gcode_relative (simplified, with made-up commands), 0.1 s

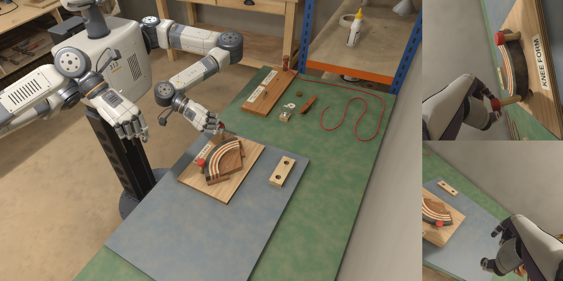R 433 -265 314, 0 0 -100, 100 0 0, 31, tips 15 15 124, 15 79 126, 7 44 74, -10 40 66, -21 39 60. L 498 31 128, 55 64 -54, -76 64 -2, 10, tips 15 -30 124, 15 -66 125, 6 -45 63, -10 -42 56, -22 -42 51. Base. Camera 950 -604 831, -44 56 -70, 84 54 -10

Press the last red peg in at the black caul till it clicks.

T1 G91 G1 X0.0 Y0.0 Z0.0 A0.0 B0.0 C0.0 S30.8
T2 G91 G1 X0.9 Y-0.5 Z-8.9 A0.0 B0.0 C0.0 S0.0
